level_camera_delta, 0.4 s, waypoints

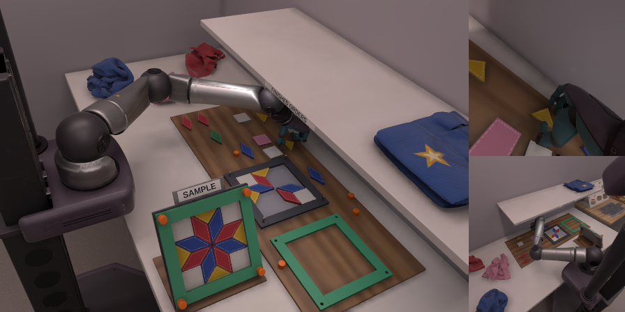R 239 835 1087, 0 100 0, 87 0 50, 23, tips 17 21 107, 16 73 107, 6 43 74, -10 40 66, -22 39 59. Base. Camera 851, 4 64 77, 100 -7 0

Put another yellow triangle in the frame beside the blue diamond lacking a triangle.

R500507500500500500501t500499500i500500500m500501499r500500500l501500500 B500500500
